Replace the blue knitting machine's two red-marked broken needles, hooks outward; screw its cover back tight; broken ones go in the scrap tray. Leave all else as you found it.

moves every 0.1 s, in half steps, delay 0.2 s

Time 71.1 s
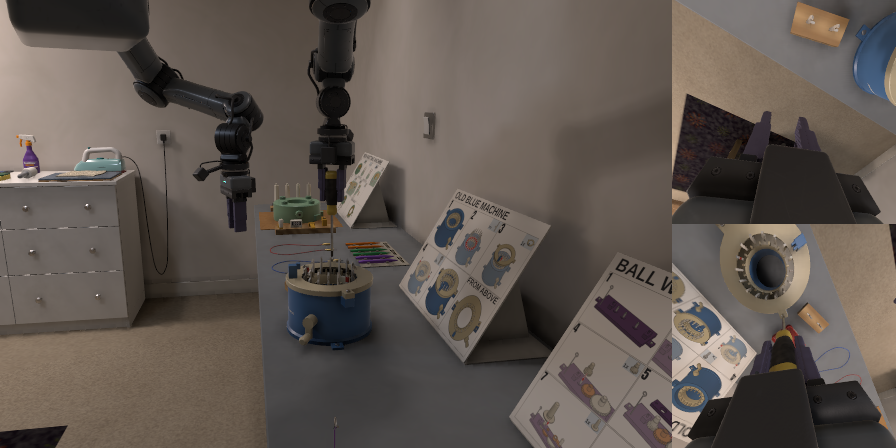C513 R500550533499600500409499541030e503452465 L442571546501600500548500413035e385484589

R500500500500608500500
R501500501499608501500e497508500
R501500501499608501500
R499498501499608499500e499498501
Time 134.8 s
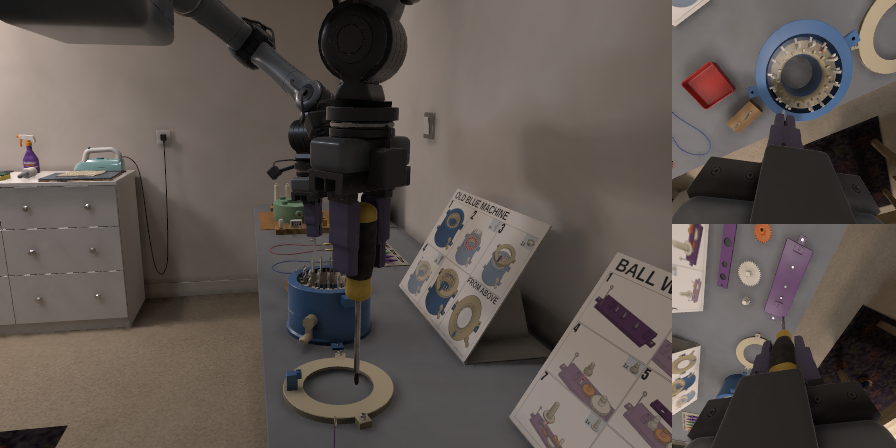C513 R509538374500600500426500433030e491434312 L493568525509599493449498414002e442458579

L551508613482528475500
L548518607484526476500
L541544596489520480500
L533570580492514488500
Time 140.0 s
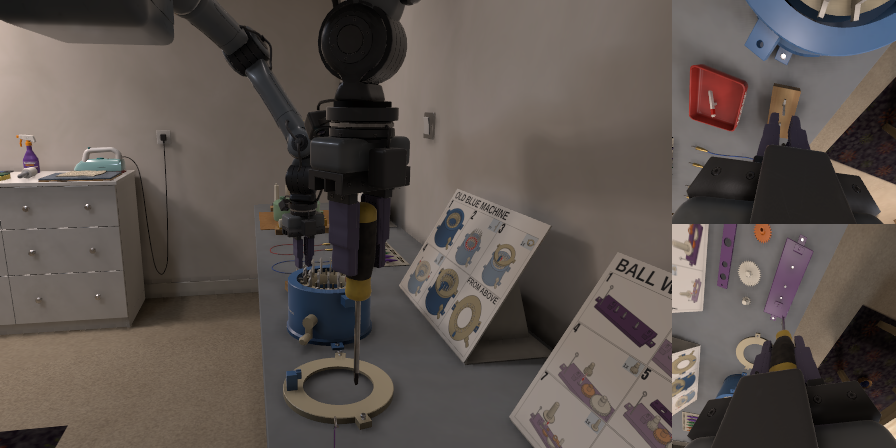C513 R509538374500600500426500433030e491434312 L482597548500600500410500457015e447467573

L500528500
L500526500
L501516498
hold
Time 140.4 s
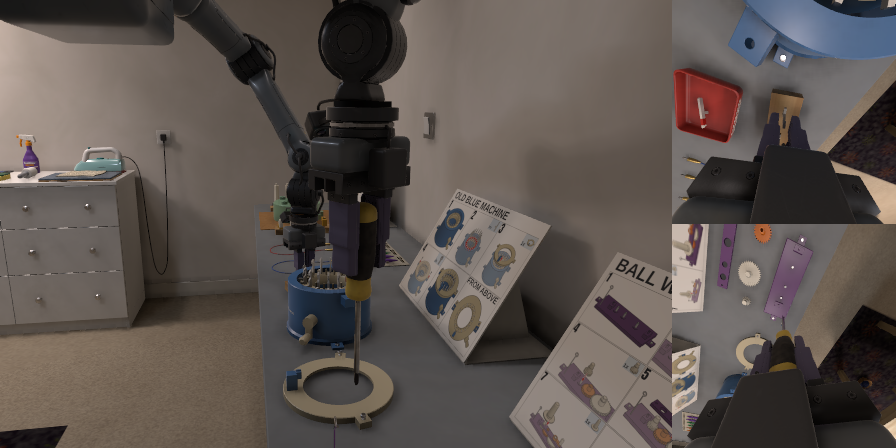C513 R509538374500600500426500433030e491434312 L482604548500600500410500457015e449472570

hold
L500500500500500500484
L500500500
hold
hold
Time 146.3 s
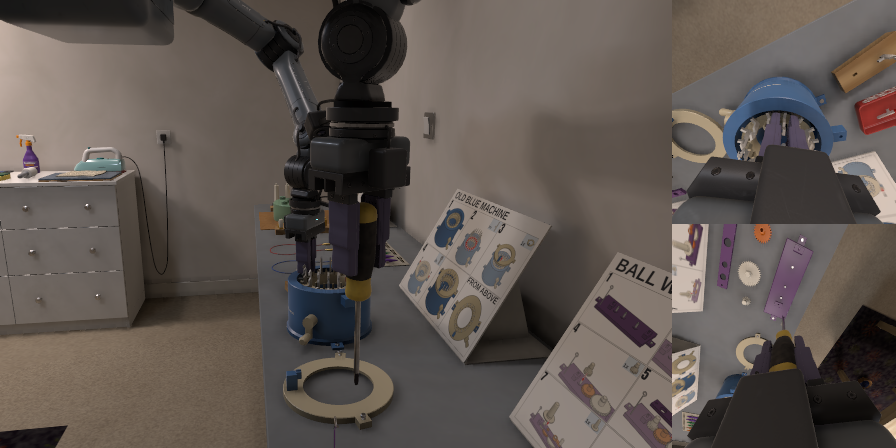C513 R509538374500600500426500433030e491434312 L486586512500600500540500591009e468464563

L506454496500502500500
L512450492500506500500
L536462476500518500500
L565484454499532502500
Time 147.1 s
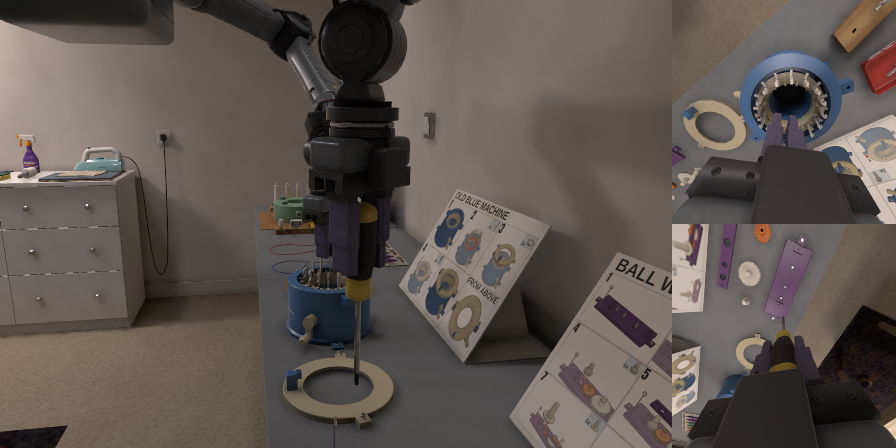C513 R509538374500600500426500433030e491434312 L501575502500600499563501578009e480458553

L519510486500510500500
hold
hold
L500500500
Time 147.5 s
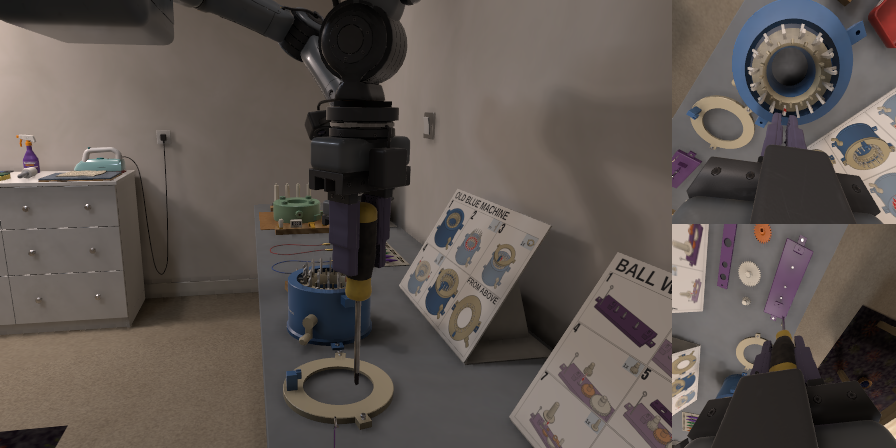C513 R509538374500600500426500433030e491434312 L508577497500600499572501569009e484459548

hold
L500508500e504498495
L499520502
L501528503
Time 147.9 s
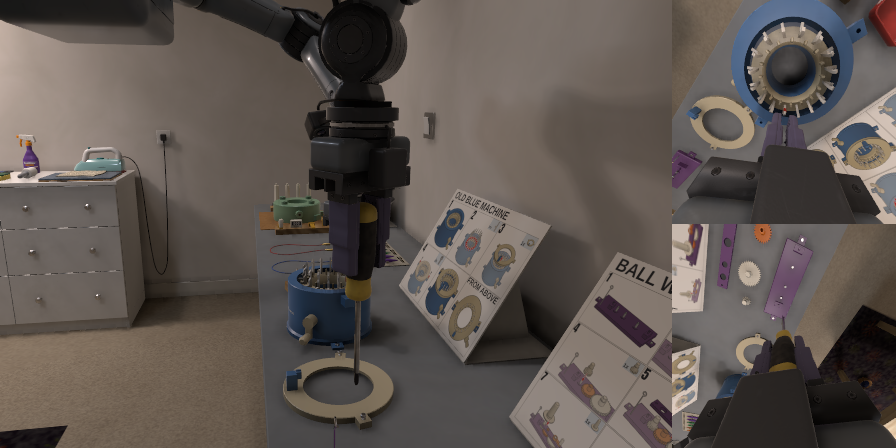C513 R509538374500600500426500433030e491434312 L508578497500600499572501569009e484459548

L500528500
L500526500
L500524500
L500518500
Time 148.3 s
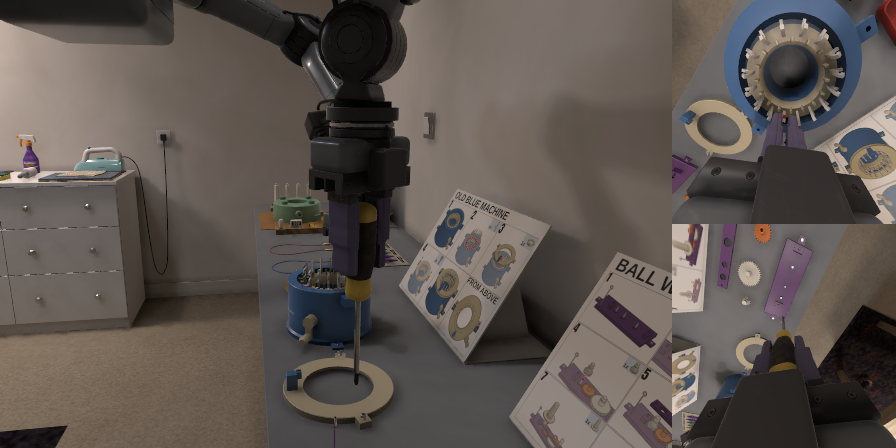C513 R509538374500600500426500433030e491434312 L508584497500600499572501569009e484462546

hold
hold
L500500500500500500491
hold
hold
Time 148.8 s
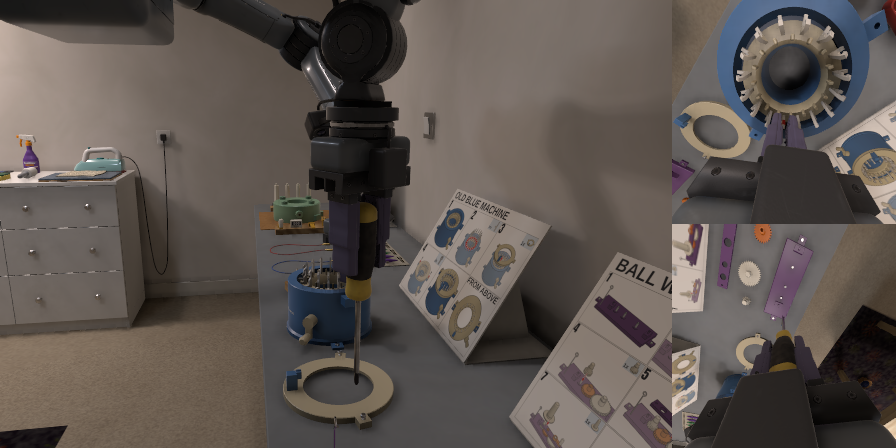C513 R509538374500600500426500433030e491434312 L508586497500600499572501569009e484464545

hold
hold
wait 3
L500478500
L500454500
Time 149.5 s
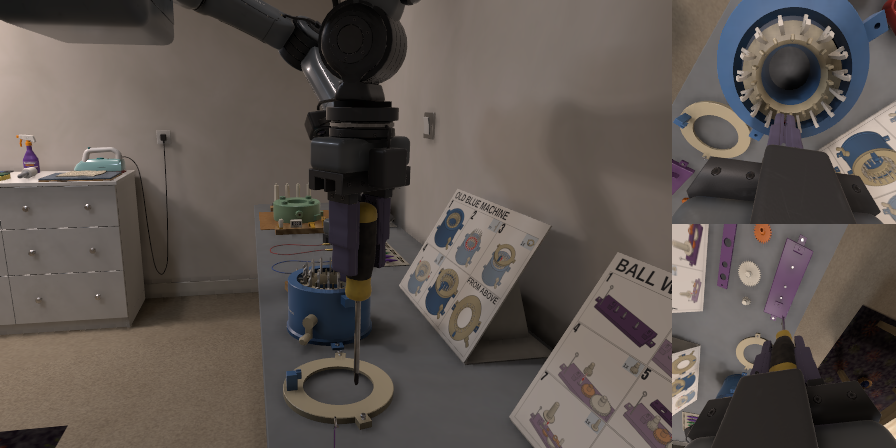C513 R509538374500600500426500433030e491434312 L508586497500600499572501569002e484464545

L500440500
L498438504500496500500
L498442521502472505500
L497454542502446512500
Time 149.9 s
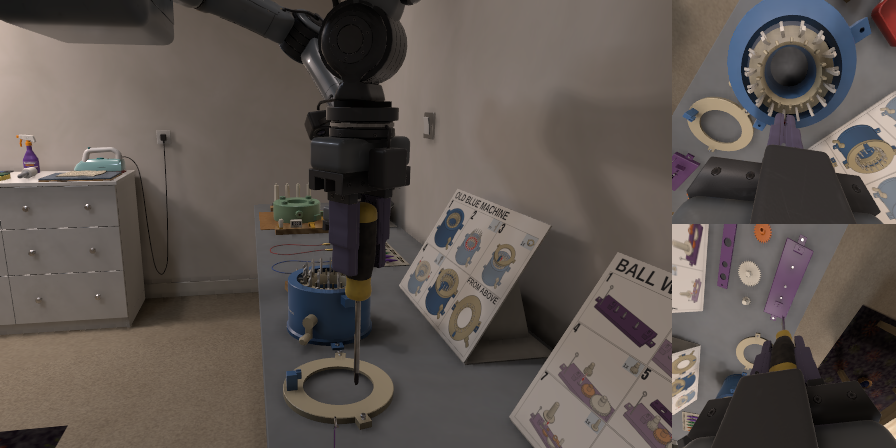C513 R509538374500600500426500433030e491434312 L508576497500600499572501570002e483457550

L496476559501424513500
L492494569502410516500
L491502572502406516500e466504533
L495502572502406516500
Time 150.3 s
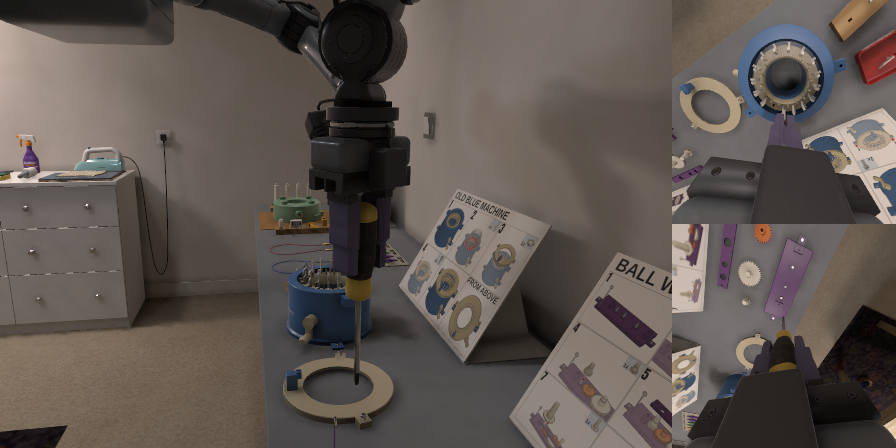C513 R509538374500600500426500433030e491434312 L507567507492600498533504594002e477455558

L496502570499404517500
L496504570497404516500
L497504568494406513500
L499502567490406509500
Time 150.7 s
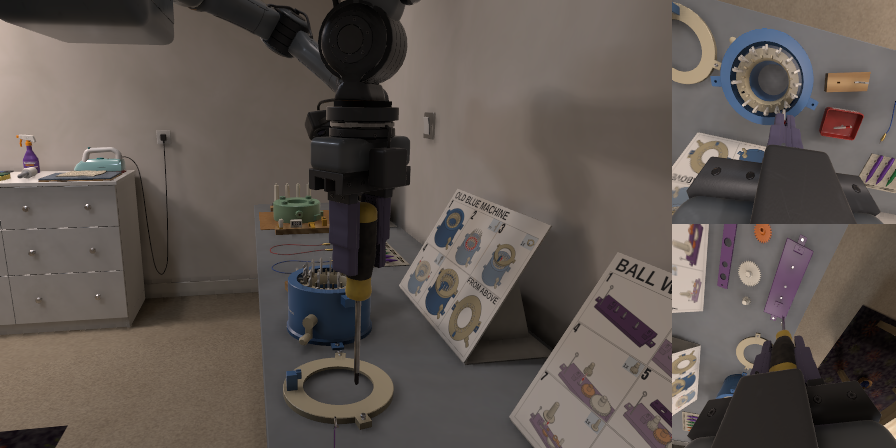C513 R509538374500600500426500433030e491434312 L506568523484598489460503591002e468456566

L501500568486404507500
L503500569484404506500
L504502567483406504500e431500534
L505508570483408504500e436500527
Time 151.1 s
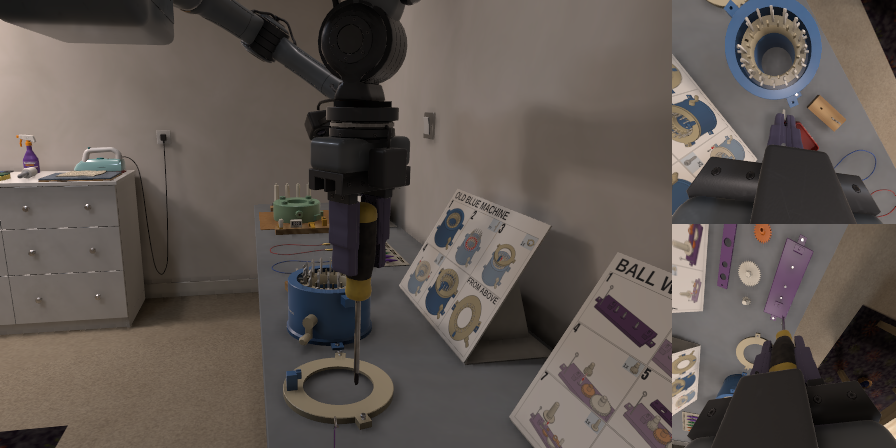C513 R509538374500600500426500433030e491434312 L506568538491595471408504539002e452458574

L504536576488418503500
L504566578490436502500
L502584562493464501500
L501584544498488499500
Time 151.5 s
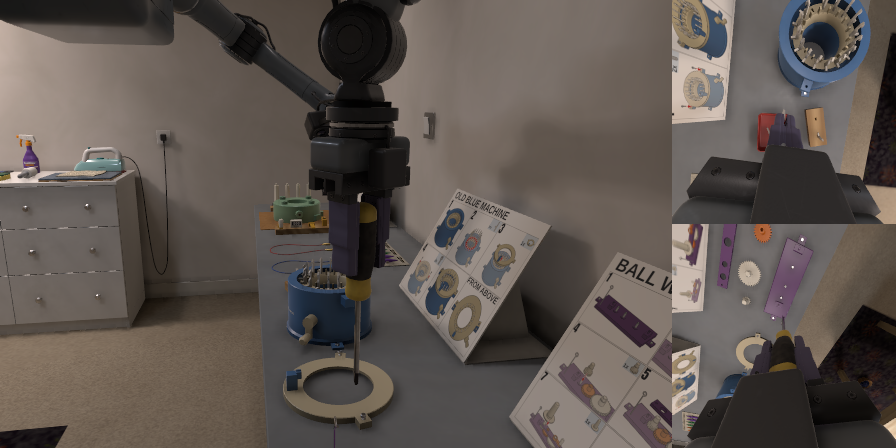C513 R509538374500600500426500433030e491434312 L507574555511591461403501475002e442462577

L500568526
L499548517
L501524509
hold
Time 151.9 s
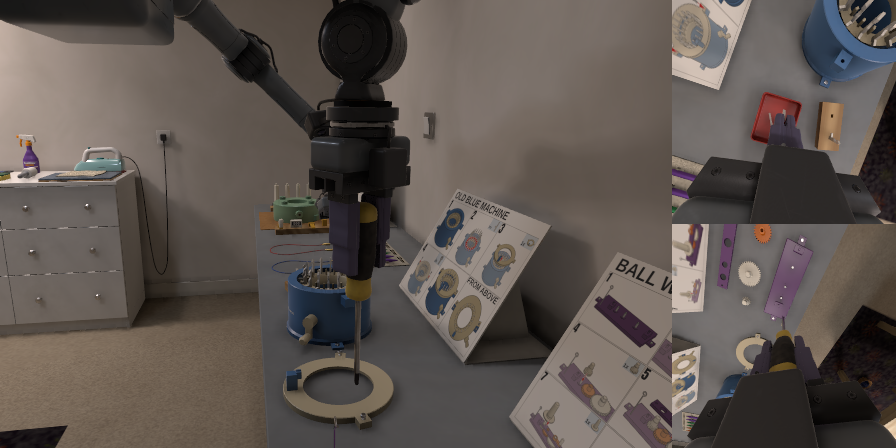C513 R509538374500600500426500433030e491434312 L507590564515590460407500464002e448471571

L500500500
hold
L501504498
L501518498
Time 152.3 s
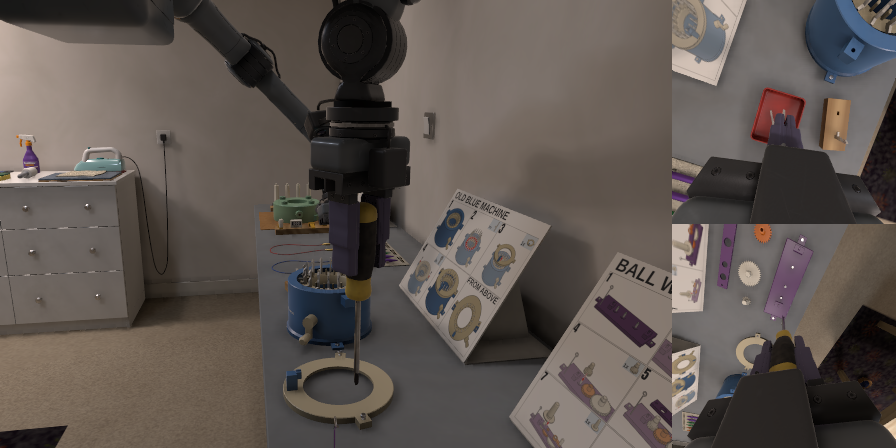C513 R509538374500600500426500433030e491434312 L507592565515591461406501465002e448472570

L500534496499500502500
L500538496
L502532496
L500528500
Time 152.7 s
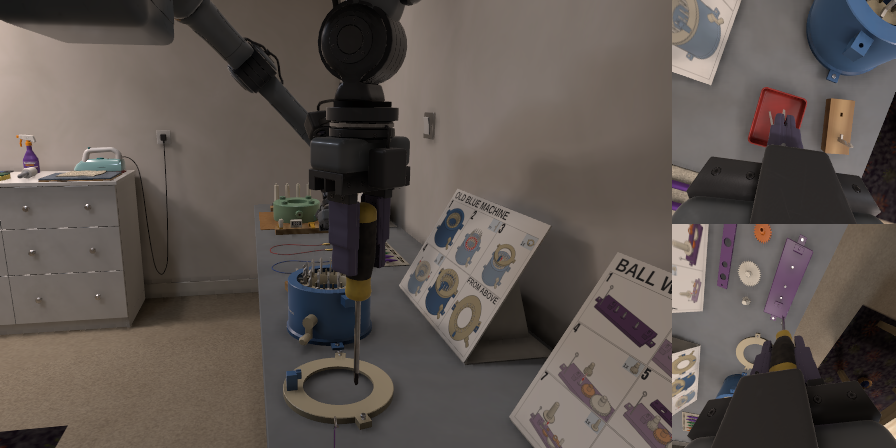C513 R509538374500600500426500433030e491434312 L507598564515590460406500465002e452477566

L500528500
L500528500
L500524500500500500513
L500514500
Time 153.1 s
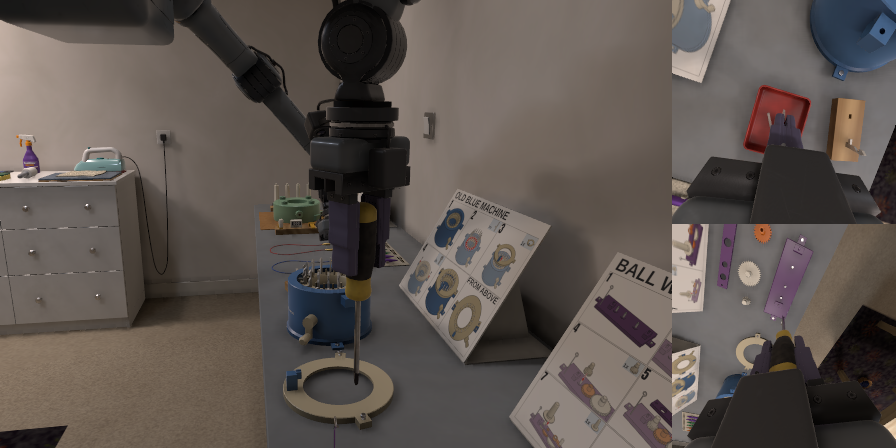C513 R509538374500600500426500433030e491434312 L507604564515591460406500465002e455483560

L500506500
hold
hold
hold
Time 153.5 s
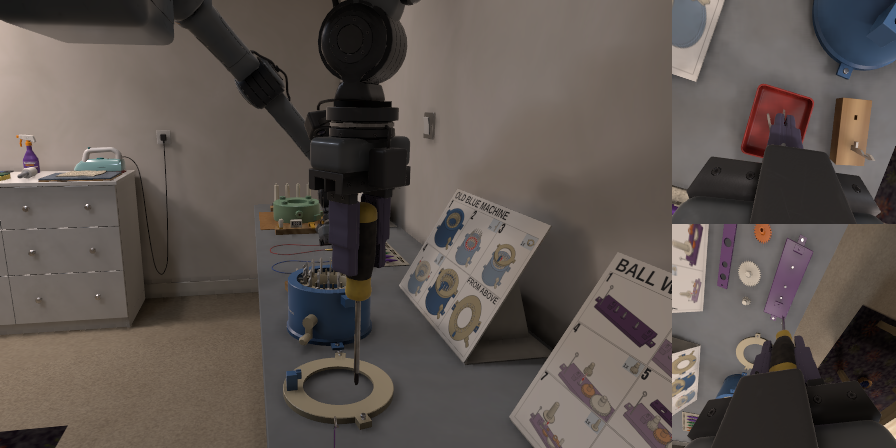C513 R509538374500600500426500433030e491434312 L507606564515591460406500465012e457485557

hold
hold
hold
hold
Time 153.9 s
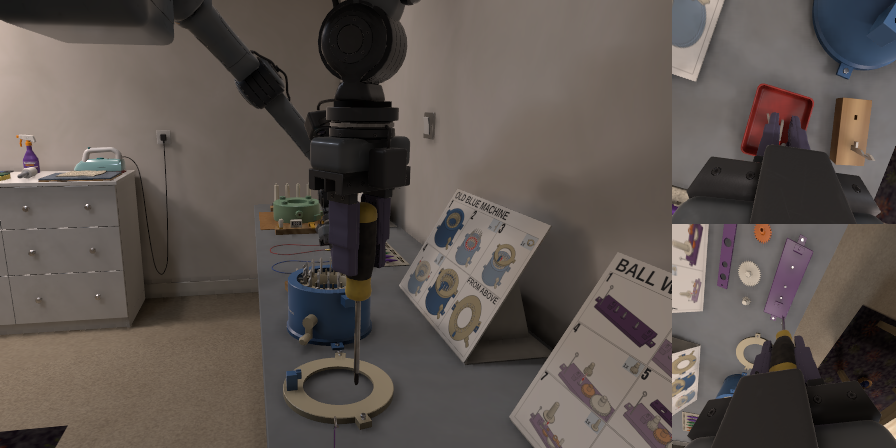C513 R509538374500600500426500433030e491434312 L507606564515591460406500465015e457485557

L500480500
L497458501502500501500
L482446501507498503500
L460450492515496506500
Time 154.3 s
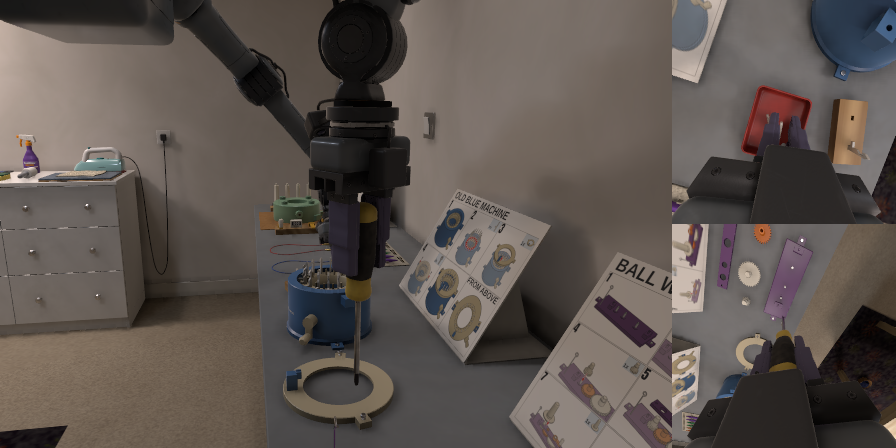C513 R509538374500600500426500433030e491434312 L507601564514591461406500465015e454480563

L428470486528496512500e434442559
L401492482537494516500e441454542
L399502481537492516500
L413504484531494513500
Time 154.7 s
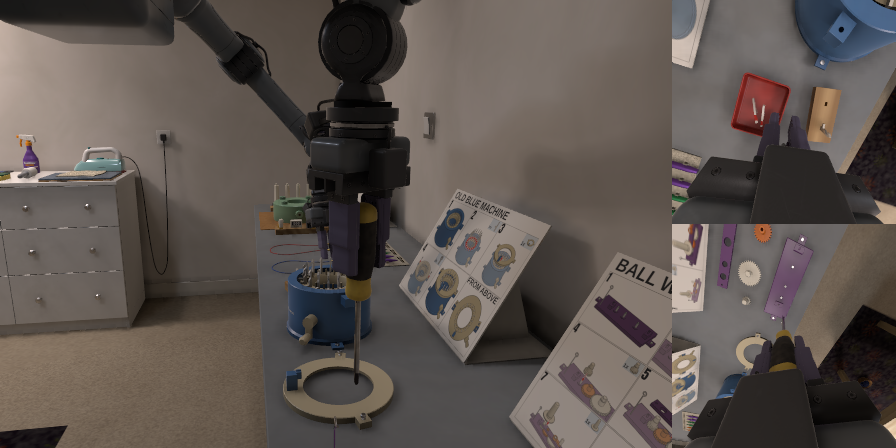C513 R509538374499600500426500433030e491434312 L492594562508598481408500461015e439468576

L441504490522496509500
L462506492515498506500
L482504497
L496502498501500503500
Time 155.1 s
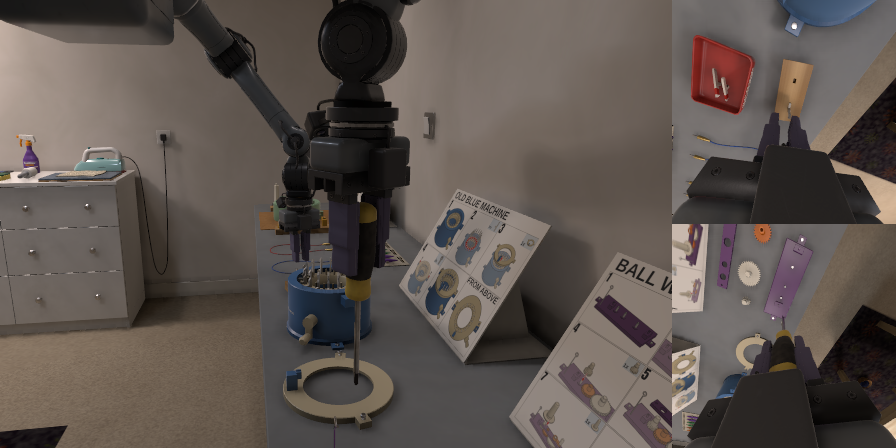C513 R509538374500600500426500433030e491434312 L477595559501600499410501457015e434466577

hold
L503500499500500500500
L500502500
L500514500
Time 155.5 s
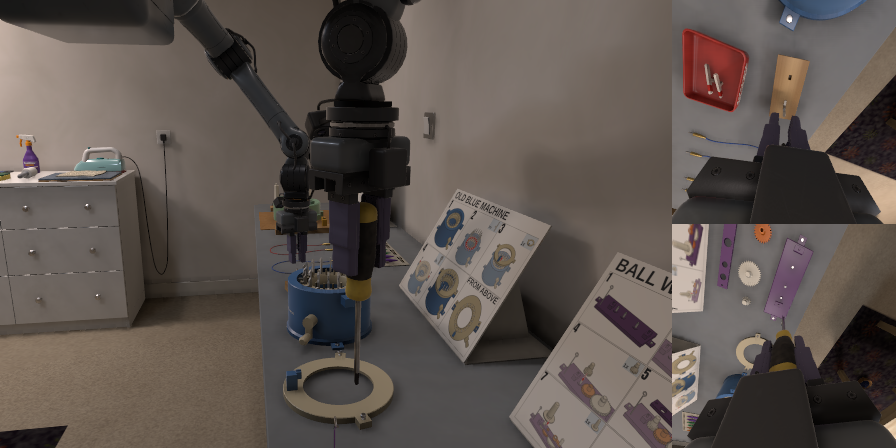C513 R509538374500600500426500433030e491434312 L477596559500600500410500457015e435467577

L501528498
L499532497500502500500
L499530497
L500528500
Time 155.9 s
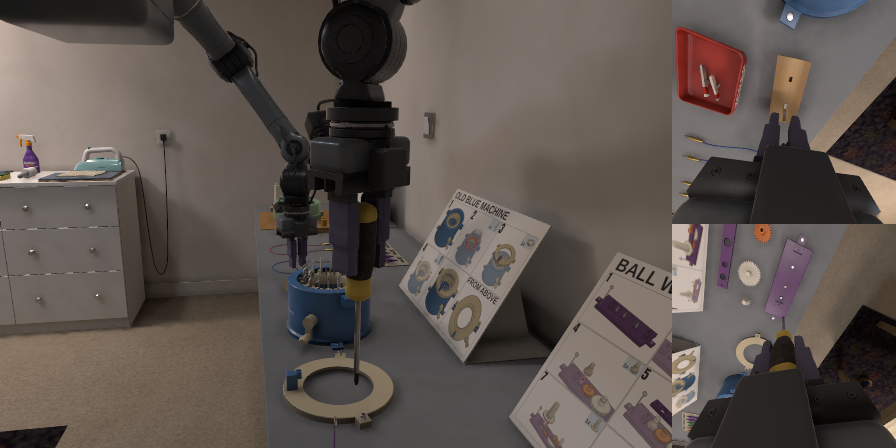C513 R509538374500600500426500433030e491434312 L477601559500600500409500458015e436470575

L500524500
L500514500
hold
hold
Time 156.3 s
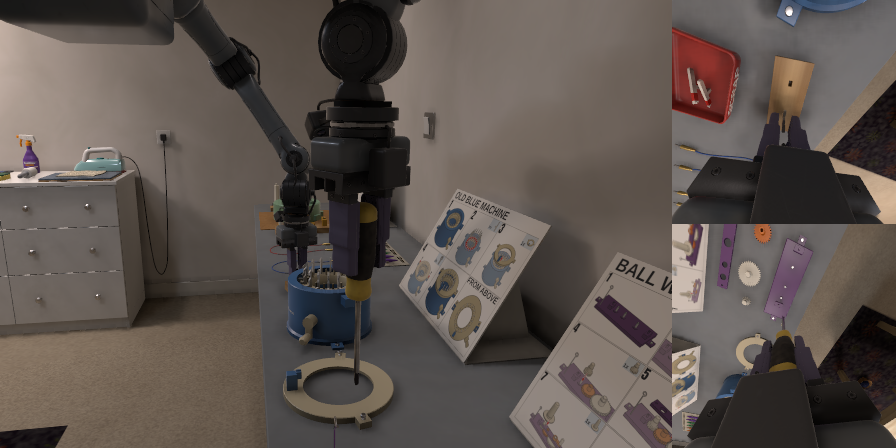C513 R509538374500600500426500433030e491434312 L477606559500600500409500458015e438473573

L500500500500500500484
hold
hold
hold
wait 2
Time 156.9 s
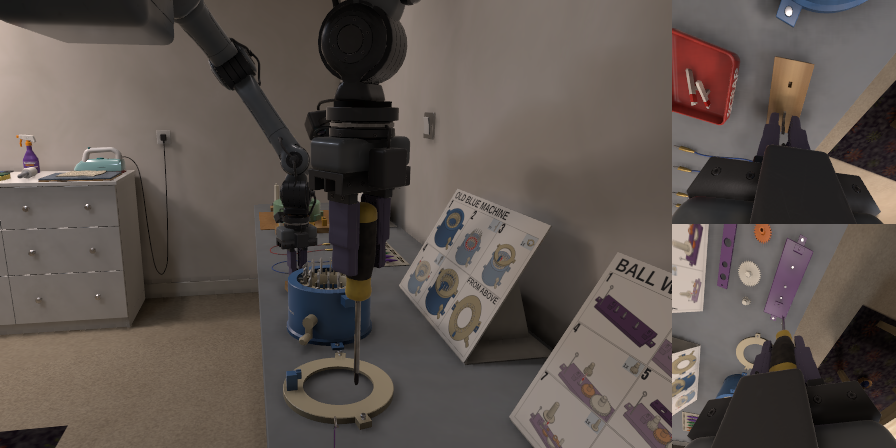C513 R509538374500600500426500433030e491434312 L477606559500600500409500458006e438473573

hold
hold
L500478500
L500456500
L502446501500498500500
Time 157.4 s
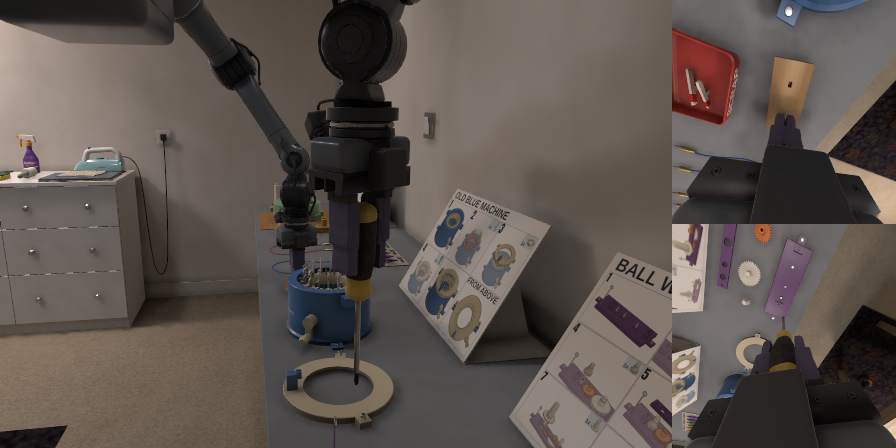C513 R509538374500600500426500433030e491434312 L477605559500600500409500458002e437472574

L502440494
L507422488500494500500e484454522
L510406482500490500500e484448522
L514394471499488502500
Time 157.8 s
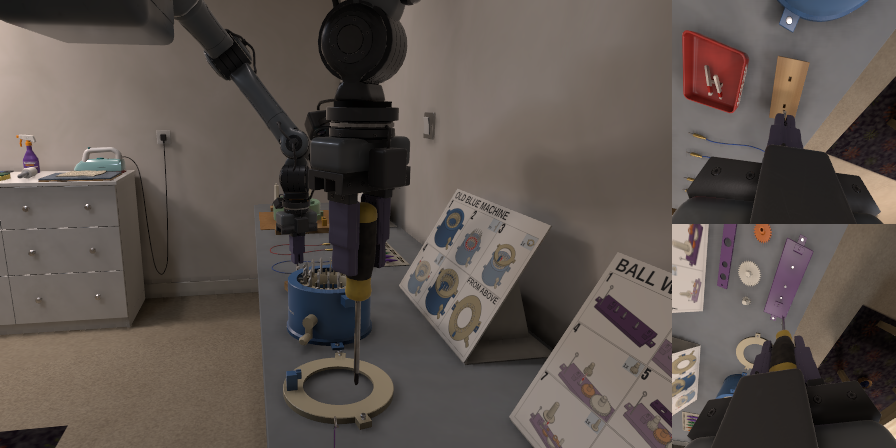C513 R509538374500600500426500433030e491434312 L477592558500600500410500457002e433463579

L522396455499488502500
L538428427499486502500
L551464400499484502500
L560488384500486500500
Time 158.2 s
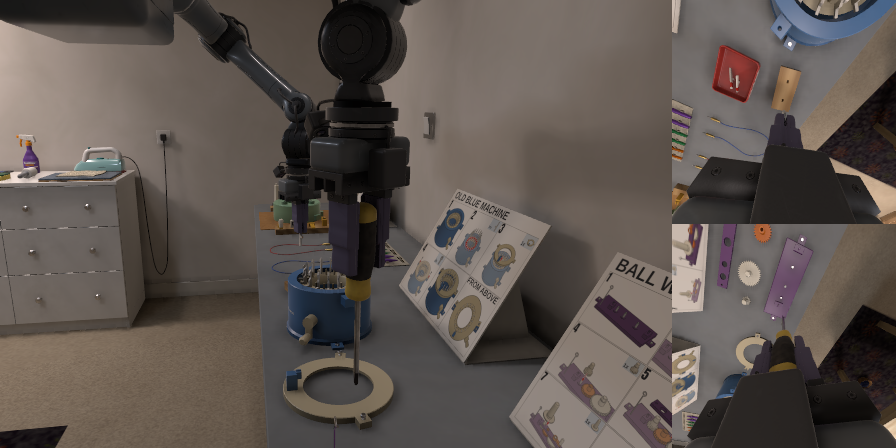C513 R509539374500600500426500433030e491434312 L482569550501600500414501448002e433456581

L560498384500486500500e593544455
L559500384500486500500e597540446
L560500386500486500500
L555500393500488500500
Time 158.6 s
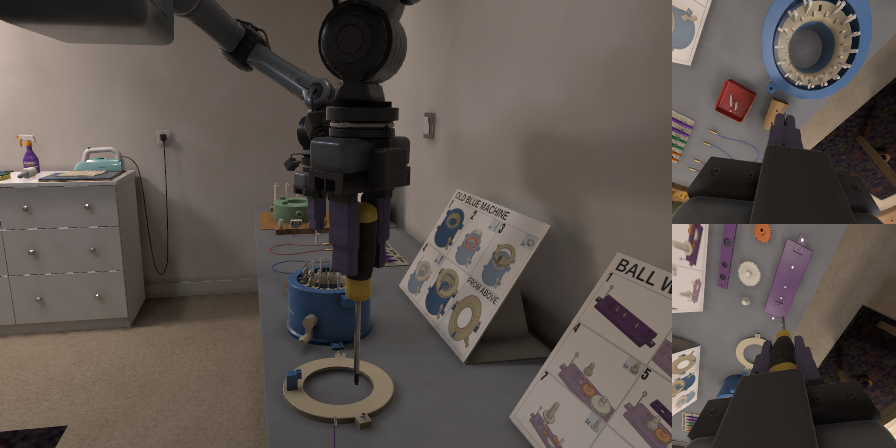C513 R509539374500600500426500433030e491434312 L494567525500600500421500439002e452465572

L548500403500490500500
L537506424500492500500
L527514446500494500500
L514528473500496500500
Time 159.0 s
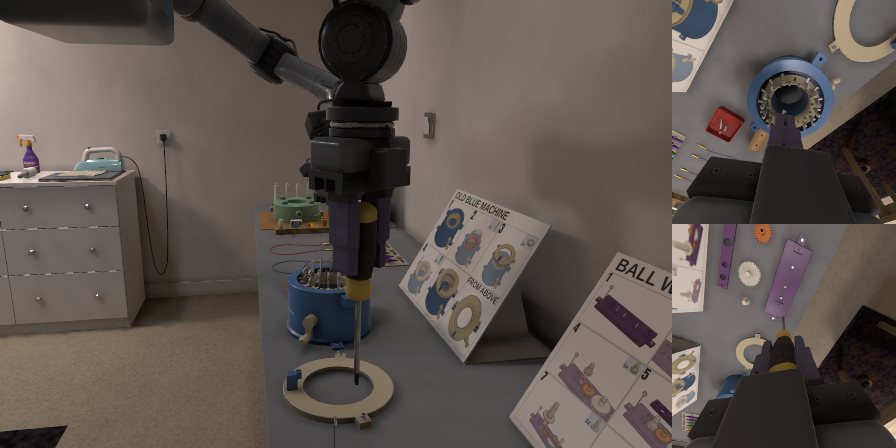C513 R509538374500600500426500433030e491434312 L506567502500600500426500432002e468473557

L506540492
L500544500
L498538499
L500520500
